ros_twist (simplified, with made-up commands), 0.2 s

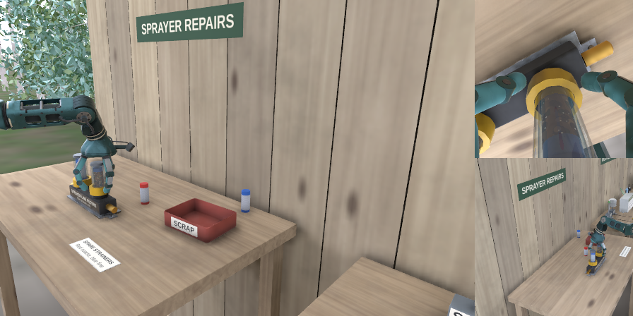R 495 -220 82, -11 -4 -99, -92 -38 12, 65, tips 0 -41 152, 35 20 153, -35 20 152. Base. Camera -90 -1108 452, 81 53 -27, 55 -83 2

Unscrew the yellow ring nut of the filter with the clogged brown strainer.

twist: {linear: {x: 0.000, y: 0.000, z: 0.000}, angular: {x: 0.00, y: 0.00, z: 0.00}}
gripper: {position: 0.065}
thumb: {thumb_x: 0.000, thumb_y: 0.000, thumb_z: 0.000}
index: {index_x: 0.000, index_y: 0.000, index_z: 0.000}
middle: {middle_x: 0.000, middle_y: 0.000, middle_z: 0.000}
cmd_vel: {linear: {x: 0.000, y: 0.000}, angular: {z: 0.00}}
